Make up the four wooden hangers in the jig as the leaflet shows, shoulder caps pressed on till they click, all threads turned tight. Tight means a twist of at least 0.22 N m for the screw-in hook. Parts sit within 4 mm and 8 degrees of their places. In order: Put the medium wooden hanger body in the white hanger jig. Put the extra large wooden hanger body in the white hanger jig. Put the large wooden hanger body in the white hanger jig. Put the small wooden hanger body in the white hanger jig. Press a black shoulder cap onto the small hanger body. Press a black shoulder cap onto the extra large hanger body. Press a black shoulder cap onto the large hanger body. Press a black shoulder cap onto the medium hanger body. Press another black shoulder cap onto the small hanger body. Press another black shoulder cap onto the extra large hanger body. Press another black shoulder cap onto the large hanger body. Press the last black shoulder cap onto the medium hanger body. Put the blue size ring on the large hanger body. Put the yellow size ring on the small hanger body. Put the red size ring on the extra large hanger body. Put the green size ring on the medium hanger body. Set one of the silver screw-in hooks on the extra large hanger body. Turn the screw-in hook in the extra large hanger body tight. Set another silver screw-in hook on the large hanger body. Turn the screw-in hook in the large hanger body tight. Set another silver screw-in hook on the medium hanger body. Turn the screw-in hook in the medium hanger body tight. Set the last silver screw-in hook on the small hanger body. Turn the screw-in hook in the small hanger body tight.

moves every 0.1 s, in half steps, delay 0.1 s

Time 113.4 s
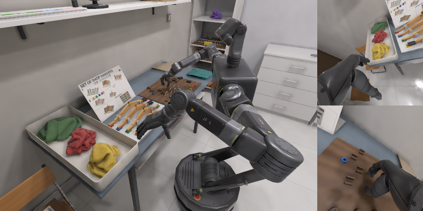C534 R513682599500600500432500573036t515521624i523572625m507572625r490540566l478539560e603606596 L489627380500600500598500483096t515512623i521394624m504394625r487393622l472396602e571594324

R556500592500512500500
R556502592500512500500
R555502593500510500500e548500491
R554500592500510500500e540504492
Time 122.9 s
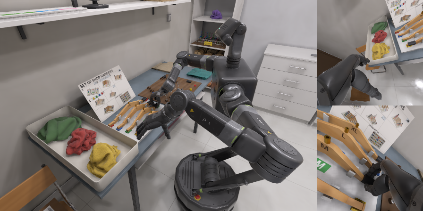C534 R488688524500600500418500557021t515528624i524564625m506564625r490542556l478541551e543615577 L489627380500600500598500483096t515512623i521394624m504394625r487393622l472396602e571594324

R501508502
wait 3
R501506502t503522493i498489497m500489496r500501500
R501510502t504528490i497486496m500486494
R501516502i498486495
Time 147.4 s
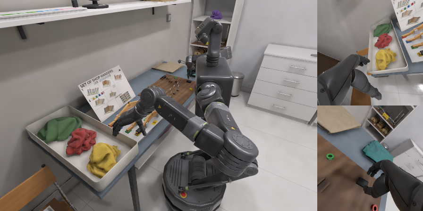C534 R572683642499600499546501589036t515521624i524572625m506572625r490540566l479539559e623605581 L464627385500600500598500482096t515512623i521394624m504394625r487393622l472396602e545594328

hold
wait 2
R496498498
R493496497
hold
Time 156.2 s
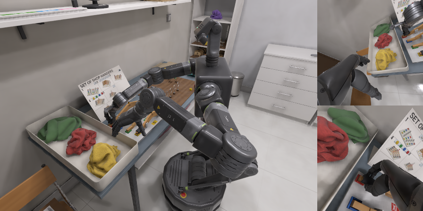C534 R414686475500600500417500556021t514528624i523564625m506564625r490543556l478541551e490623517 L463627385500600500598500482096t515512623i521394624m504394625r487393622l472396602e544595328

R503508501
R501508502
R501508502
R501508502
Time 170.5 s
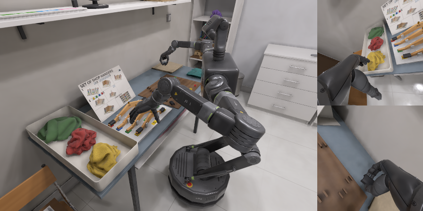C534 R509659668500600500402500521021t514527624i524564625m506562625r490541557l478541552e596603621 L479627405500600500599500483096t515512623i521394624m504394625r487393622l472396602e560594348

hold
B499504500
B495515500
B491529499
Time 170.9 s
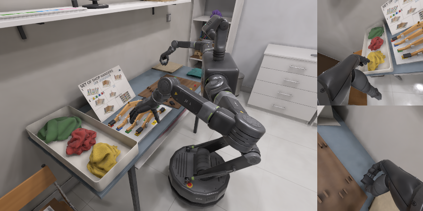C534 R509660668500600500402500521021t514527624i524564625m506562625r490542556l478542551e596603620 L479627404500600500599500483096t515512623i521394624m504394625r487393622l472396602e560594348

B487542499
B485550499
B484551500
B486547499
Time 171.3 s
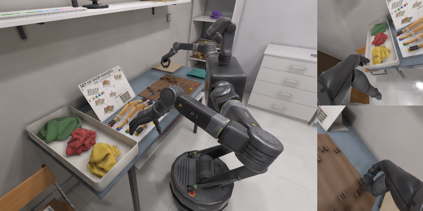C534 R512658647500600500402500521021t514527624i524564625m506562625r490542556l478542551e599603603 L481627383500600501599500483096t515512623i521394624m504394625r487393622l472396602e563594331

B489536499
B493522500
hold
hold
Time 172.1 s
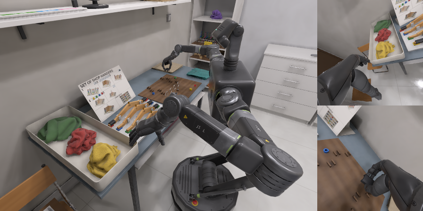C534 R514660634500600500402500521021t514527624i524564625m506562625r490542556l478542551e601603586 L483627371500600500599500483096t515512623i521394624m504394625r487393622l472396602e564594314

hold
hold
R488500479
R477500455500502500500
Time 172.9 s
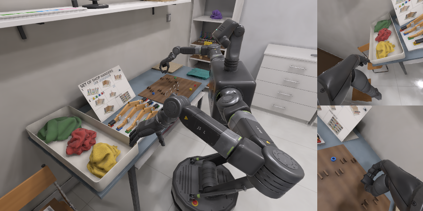C534 R507660618500600500403500524021t514527624i524564625m506562625r490542556l478542551e602602586 L483627370500600500599500483096t515512623i521394624m504394625r487393622l472396602e564594314

R447502398
R447504398500504500500
R446502401500506500500 L499500498
R447502398498506501500
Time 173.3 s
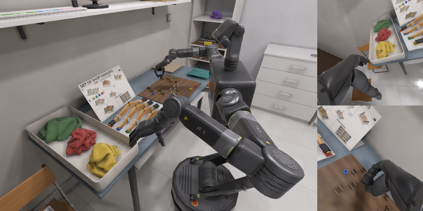C534 R496661597500600501404500527021t514527624i524564625m506562625r490542556l478542551e598604586 L483627370500600500599500483096t515512623i521394624m504394625r487393622l472396602e564594314

R448502400497506499500
R447502398
R448502400500504500500e430518497
R448502400500506500500
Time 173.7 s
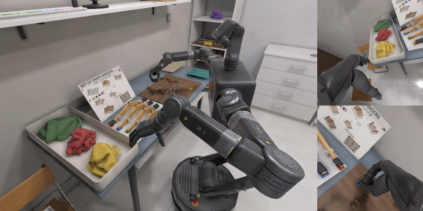C534 R485661575500600500405500530021t514527624i524564625m506562625r490542556l478542551e587608587 L483627370500600500599500483096t515512623i521394624m504394625r487393622l472396602e564594314

R448502400500506500500
R448504397500504500500
R448504400500504500500
R448502400500506500500
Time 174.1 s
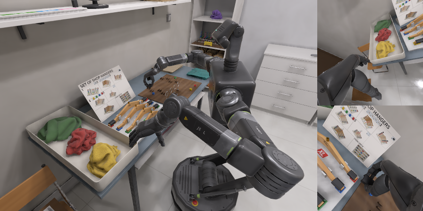C534 R474662554500600500406500534021t514527624i524564625m506562625r490542556l478542551e570613584 L483627370500600500599500483096t515512623i521394624m504394625r487393622l472396602e564595314

R448502400500506500500t504518495i499491497m500491496r500501499
R449502399500506500500e405516451
R449502399500504500500e405510444
R449502399500504500500
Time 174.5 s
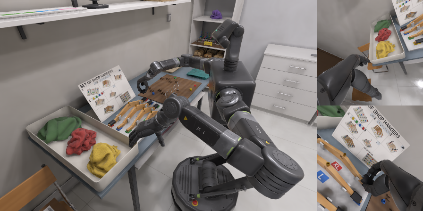C534 R463663533500600500408500538021t516527624i524564625m506562625r490543556l478542551e550618576 L483627370500600500599500483096t515512623i521394624m504394625r487393622l472396602e564594314

R451504400500504500500
R448500400500506500500
R449502402500506500500
R451502400501504502500t501518495e428502414
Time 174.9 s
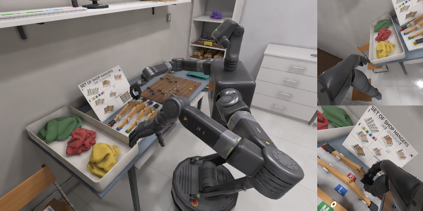C534 R452663512501600500409501542021t516527624i524564625m507562625r490543556l478542551e532620562 L483627370500600500599500483096t515512623i521394624m504394625r487393622l472396602e564594314

R451504400501504502500e435498409
R451504400498506501500e440498403
R451508400498506501500e447500398
R453516404
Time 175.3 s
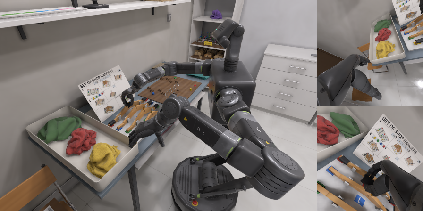C534 R441665491501600500411501545021t515527624i524564625m507562625r490543556l478542551e518620542 L483627370500600500599500483096t515512623i521394624m504394625r487393622l472396602e564594314

R455532407501504502500
R459546416501506502500
R470560438498506501500
R481566462
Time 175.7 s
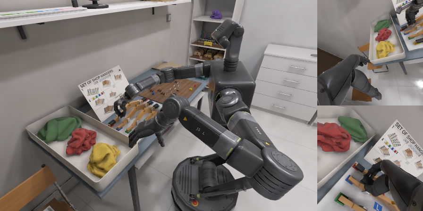C534 R432672472501600500412500548021t515527624i524564625m507562625r490543556l478542551e510622520 L483627370500600500599500483096t515512623i521394624m504394625r487393622l472396602e564595314

R491558484499502503500
R498542497
R501520502
hold
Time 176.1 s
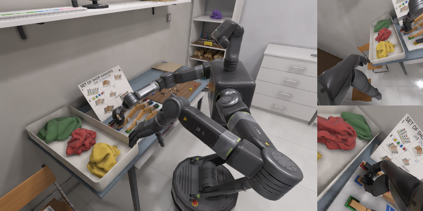C534 R430683468500600500413500549021t515527624i524564625m507562625r490543556l478542551e510628510 L483627370500600500599500483096t515512623i521394624m504394625r487393622l472396602e564595314

hold
R502498503
hold
R502500503500498500500
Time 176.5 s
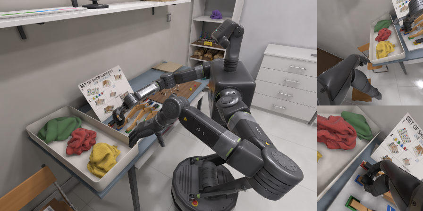C534 R430684468500600500413500549021t515527624i524564625m507562625r490543556l478542551e510628511 L483627370500600500599500483096t515512623i521394624m504394625r487393622l472396602e564595314

R499504503502492499500
R498508504502486499500e499496506
R501510504
R502508503500496500500
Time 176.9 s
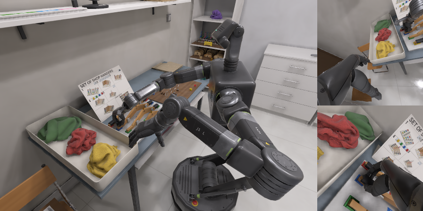C534 R430686469500600501410500543021t515527624i524564625m507562625r490543556l478542551e510628512 L483627370500600500599500483096t515512623i521394624m504394625r487393622l472396602e564595314

R501508502
R501508502
R503508501
R501508502
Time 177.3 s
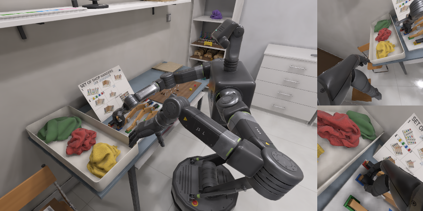C534 R430687469501600501410500543021t515527624i524564625m506562625r490543556l478542551e511629511 L483627370500600500599500483096t515512623i521394624m504394625r487393622l472396602e564595314

R501508502
R501508502
R501506502
hold
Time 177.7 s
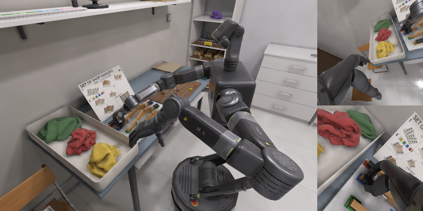C534 R430689469500600501410500543021t515526624i524563625m506561624r490543556l478542551e511630511 L483627370500600500599500483096t515512623i521394624m504394625r487393622l472396602e564595314

hold
Rt502520495i499491498
R502508503t503528490i498487496m499488495
R502514503t503529490i498486496m499487495
R502518503
R502522503t503529490
R502528503
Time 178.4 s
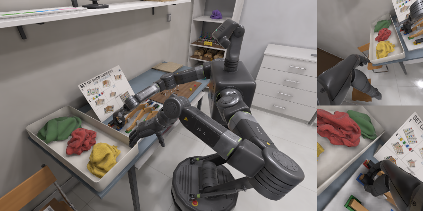C534 R430689469500600501410499543020t515527624i524563625m506561624r490543556l478542551e511630511 L483627370500600500599500483096t515512623i521394624m504394625r487393622l472396602e564595314

R502532503m499488495
R501534502
R502538503
R504538502
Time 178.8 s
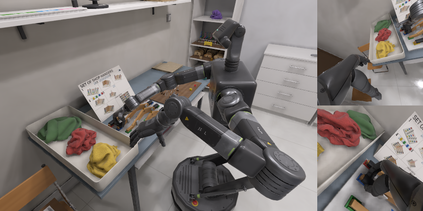C534 R429690469499600501410499543020t515526624i524562625m505560624r490543556l478542551e511630510 L484627370500600500599500483096t515512623i521394624m504394625r487393622l472396602e564595314

R497502502500500500500
hold
hold
hold
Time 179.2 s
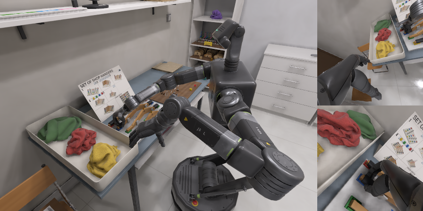C534 R429690469499600501410499543020t515525625i524561625m505559624r490543556l478542551e511631510 L483627370500600500599500483096t515512623i521394624m504394625r487393622l472396602e564595314

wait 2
Rt503527491i498490496m500491496
R498504501t501512498i499496499m500496499
R498502501t500499500i500501500m500501500
R498500501t500499500
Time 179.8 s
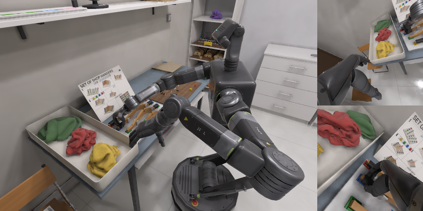C534 R429689469499600501410499543022t514524625i523562625m505560624r490543556l478542551e511630511 L483627370500600500599500483096t515512623i521394624m504394625r487393622l472396602e564595314

Rt500499500i501502500m500502500
Rt500499500i500503500m500503500
Rt501497499i500505500m500505500r500500501
Rt501496499i500508500m500509500r500499502l500500503
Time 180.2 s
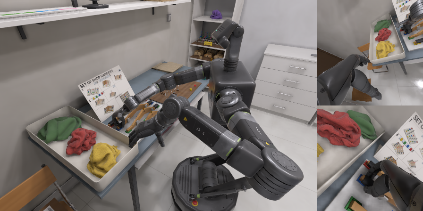C534 R429690469499600501410499543028t514521625i523565625m505563624r490543556l478542551e511630510 L483627370500600500599500483096t515512623i521394624m504394625r487393622l472396602e564595314

R501498502t501498499m501508501r500498506l501498505
Rt500501500m501506501r500499504l501497506
Rr500499506l500499503
R504498502t500502500r500499505l500500502
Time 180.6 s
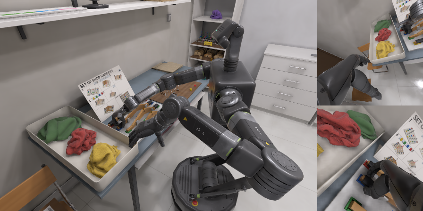C534 R429690469499600501410499543037t515519624i524572625m506571625r490541561l479540556e511630510 L483627370500600500599500483096t515512623i521394624m504394625r487393622l472396602e564595314

Rl500500502
Rt500501500
R502498503r500500501
Rl501500501
hold
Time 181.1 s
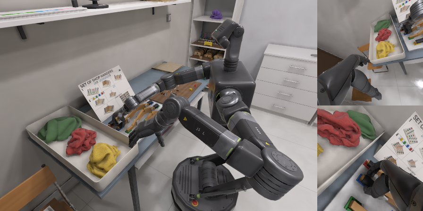C534 R429690469499600501410499543036t515521624i524572625m506572625r490540566l478540559e511631511 L483627370500600500599500483096t515512623i521394624m504394625r487393622l472396602e564595314

R501486502
R501466502
R504440502500496500500
R509418506502488499500l500499500
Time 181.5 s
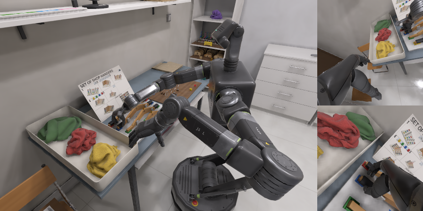C534 R429685469499600501410499543036t515521624i524572625m506572625r490540566l479540559e511629512 L483627370500600500599500483096t515512623i521394624m504394625r487393622l472396602e564595314

R519406516503482498500e494456548
R531404527503480498500e500454563
R550420541503480498500e510462581
R568442553503480498500e523480593
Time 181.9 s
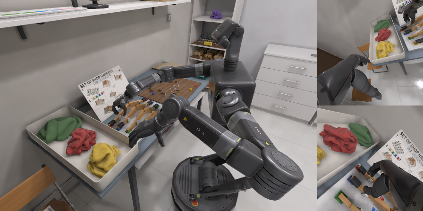C534 R433667473500600503405499531036t515521624i524572625m506572625r490540566l479539559e510621522 L483627370500600500599500483096t515512623i521394624m504394625r487393622l472396602e564595314

R579470562503480498500e535494600
R583492567503480498500
R587510569503480498500
R587520569503480498500
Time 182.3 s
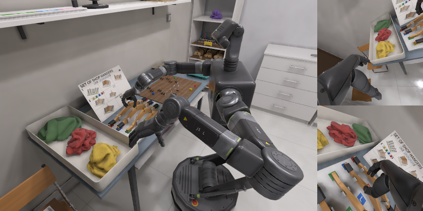C534 R449662486499600506402498517036t515521624i524572625m506572625r490540566l479539559e517619542 L483627370500600500599500483096t515512623i521394624m504394625r487393622l472396602e564595314

R585524567503480498500
R585526567505480497500
R584526566503480498500e581500578
R585526567503480498500e587492576
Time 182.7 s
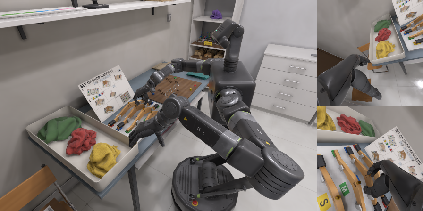C534 R467666500499600509400499503036t515521624i524572625m506572625r490540566l479539559e531622561 L483627370500600500599500483096t515512623i521394624m504394625r487393622l472396602e564595314

R585526567503480498500
R585526567503478498500
R584522566503478498500
R584524566504480499500
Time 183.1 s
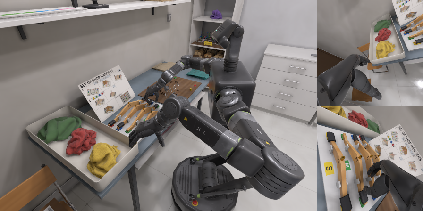C534 R485672513498599511401499487036t515521624i524572625m506572625r490540566l479539559e551620576 L483627370500600500599500483096t515512623i521394624m504394625r487393622l472396602e564595314

R584526566504480499500
R583524567503480501500
R583524567503480501500
R583524567504480499500
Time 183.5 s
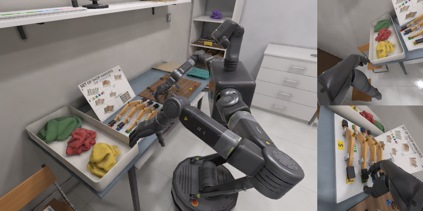C534 R502677527495599513404499473036t515521624i524572625m506572625r490540566l479539559e576615585 L483627370500600500599500483096t515512623i521394624m504394625r487393622l472396602e564595314

R578524563504482499500
R569520557503484501500
R554516543502486499500
R539512532502490499500
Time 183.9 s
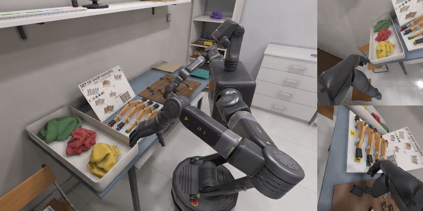C534 R519682540493599516408500460036t515521624i524572625m506572625r490540566l479539559e603603586 L483627370500600500599500483096t515512623i521394624m504394625r487393622l472396602e564595314

R524508520500494500500
hold
hold
R498500501
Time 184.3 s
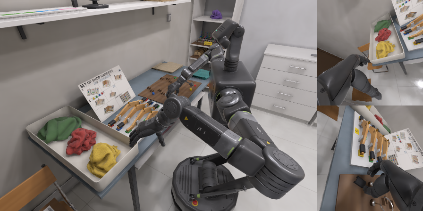C534 R522683543492599515410500457036t515521624i524572625m506572625r490540566l479539559e606601585 L483627370500600500599500483096t515512623i521394624m504394625r487393622l472396602e564595314

hold
R498504501
R498520501
R500540500502502499500
R500550500
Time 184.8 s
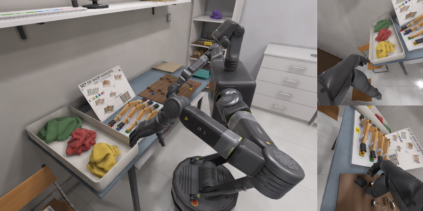C534 R522685543493599516409500458036t515521624i524572625m506572625r490540566l479539559e606602585 L483627370500600500599500483096t515512623i521394624m504394625r487393622l472396602e564595314

R499548498t500502500i500498500m500498500
R498534501t500505500i500496500m500495500
R498518501
R498506501t500504500i500496500m500495500
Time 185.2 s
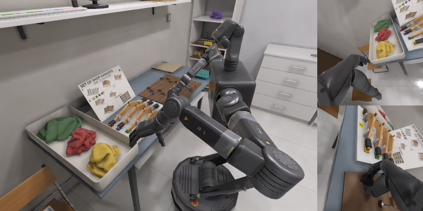C534 R522694543493598516409500458030t515524624i524569625m506569625r490540566l479539559e601605586 L483627370500600500599500483096t515512623i521394624m504394625r487393622l472396602e564595314

Rt500504500i500496500m500495500
Ri500496500m500495500
Rt500499500i500496500m500501500
Rt500503499i499500500m500499499
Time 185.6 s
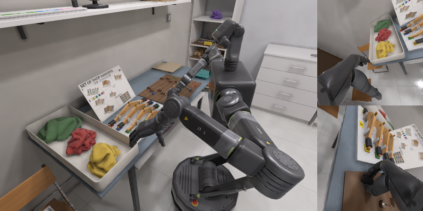C534 R522694543493598516409500458024t515526625i524565625m506565626r490540566l479539559e601606586 L483627370500600500599500483096t515512623i521394624m504394625r487393622l472396602e564595314

Rt501511497i499498499m500496498r500500498l500501499
Rt501517495i499495498m500492497r500500497l501500497
Rt501517495i499492498m500491497l501500497
Rt501515496r500500497l501500497
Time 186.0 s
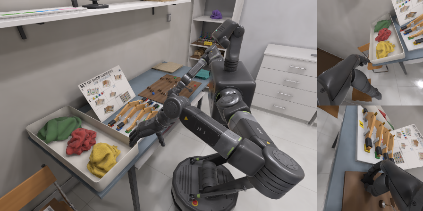C534 R522694543493598516409500458022t516529624i523565625m507565625r490540564l479539557e601606586 L483627370500600500599500483096t515512623i521394624m504394625r487393622l472396602e564595314

Rr500500497
Rr500500497l500500498
R497502499m499492497r500500497l500500498
R494502499
Rr500501497l500501498
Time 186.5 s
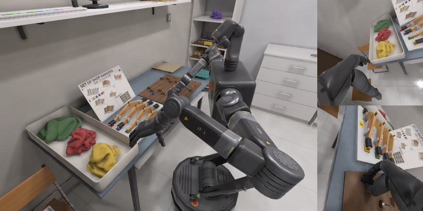C534 R522695543493598516409500458021t515528624i523565625m507564625r491540560l479539554e601606586 L483627370500600500599500483096t515512623i521394624m504394625r487393622l472396602e564595314

hold
hold
R498480501499502498500t501516496r499501499l500501499
R494456499499504498500
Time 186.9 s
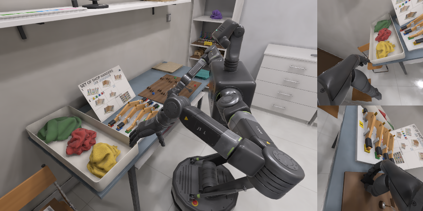C534 R522695543493598516409500458021t515528624i523565625m506564625r491541557l479540552e600606586 L483627370500600500599500483096t515512623i521394624m504394625r487393622l472396602e564595314

R473438489500510500500
R451434478500516500500i500493498r500501499l500501499
R427440468500522500500
R412452461500524500500e403538504
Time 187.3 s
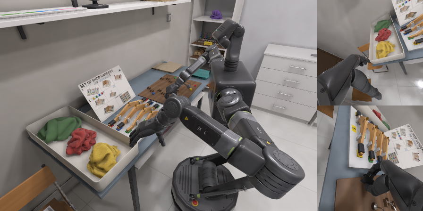C534 R517684541494599516406500465021t515528624i523565625m506564625r490542557l478541551e599605586 L483627370500600500599500483096t515512623i521394624m504394625r487393622l472396602e564595314

R405462454500524500500e381538497
R404468452500522500500
R406474448500522500500
R408474444501524502500
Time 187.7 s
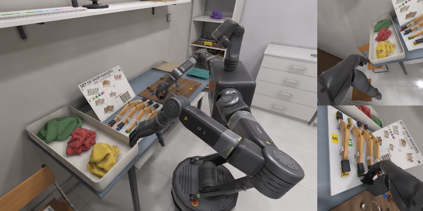C534 R498675532497599517402501481021t515528624i524565625m506564625r490542556l478542551e577613585 L483627370500600500599500483096t515512623i521394624m504394625r487393622l472396602e564594314

R411474438501524502500
R416476434500524500500
R419474429500524500500e381506434
R424474426501522502500
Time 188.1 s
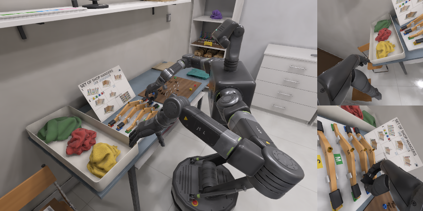C534 R480670519500599517400501498021t515528624i524565625m506564625r490542556l478542551e551619576 L483627370500600500599500483096t515512623i521394624m504394625r487393622l472396602e564594314

R430474420501522502500
R436476418500524500500
R440476413500524500500
R445476409501522502500e421490396
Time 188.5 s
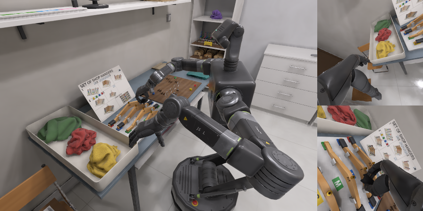C534 R465665502504598517401501515021t515528624i524565625m506564625r490542556l478542551e529620559 L483627370500600500599500483096t515512623i521394624m504394625r487393622l472396602e564595314

R452480406501522502500e431490390
R457486406501522502500e442492387
R458500405498524501500e453498382
R461518405498524501500
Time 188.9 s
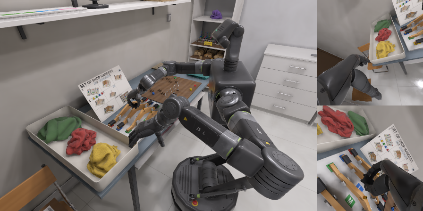C534 R454661483506598517405501531021t515528624i524565625m506564625r490542556l478542551e514618536 L483627370500600500599500483096t515512623i521394624m504394625r487393622l472396602e564594314

R468544418501522502500
R476568434501522502500e488520399
R486578459499520503500e495516426
R494574480499518503500e501520448
